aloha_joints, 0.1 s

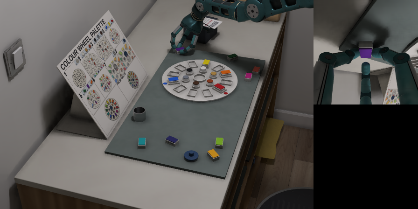R joints 27 51 32 -10 -50 -110, 673 -245 34, 42 31 -85, -17 95 27, 26, tips 0 -22 152, 19 11 153, -17 10 152. Torso joints 715. Base. Camera 104 1583 1121, 28 -76 -58, -94 -33 -3
[0.476, 0.894, 0.567, -0.171, -0.876, -1.914, 0.17, 0.000, -0.022, 0.152, 0.019, 0.011, 0.153, -0.017, 0.010, 0.152, 0.715, 0.000, 0.000, 0.000]

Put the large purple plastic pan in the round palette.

[0.476, 0.894, 0.568, -0.171, -0.877, -1.914, 0.03, 0.000, -0.014, 0.148, 0.008, 0.005, 0.147, -0.008, 0.004, 0.147, 0.715, 0.000, 0.000, 0.000]
